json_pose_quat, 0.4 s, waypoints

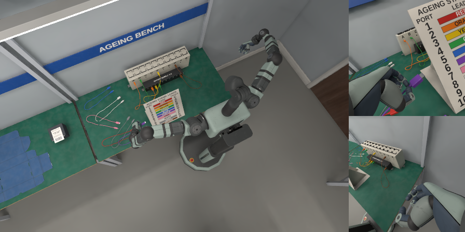R 447 -431 1147, -53 60 -60, 82 18 -54, 10, tips 14 23 91, 14 55 91, 6 37 62, -8 34 56. L 327 515 913, 5 -48 -88, -100 -8 -1, 0, tips 15 -33 90, 15 -47 91, 5 -38 52, -9 -37 47. Base. Camera -153 495 2523, 26 -15 -95, -44 -90 2
{"right": {"position": [0.447, -0.431, 1.147], "rotation": [0.448, -0.639, -0.625, -0.024], "gripper": 0.010, "thumb": [0.014, 0.023, 0.091], "index": [0.014, 0.055, 0.091], "middle": [0.006, 0.037, 0.062], "ring": [-0.008, 0.034, 0.056]}, "left": {"position": [0.327, 0.515, 0.913], "rotation": [0.162, 0.711, -0.659, 0.186], "gripper": 0.000, "thumb": [0.015, -0.033, 0.090], "index": [0.015, -0.047, 0.091], "middle": [0.005, -0.038, 0.052], "ring": [-0.009, -0.037, 0.047]}, "base": [0.000, 0.000, 0.000]}

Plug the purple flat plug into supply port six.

{"right": {"position": [0.446, -0.431, 1.147], "rotation": [0.449, -0.638, -0.625, -0.025], "thumb": [0.014, 0.022, 0.091], "middle": [0.006, 0.036, 0.062]}, "left": {"position": [0.326, 0.517, 0.924], "rotation": [0.163, 0.712, -0.657, 0.188], "thumb": [0.015, -0.037, 0.088], "index": [0.016, -0.043, 0.089], "middle": [0.005, -0.038, 0.053], "ring": [-0.009, -0.036, 0.048]}}
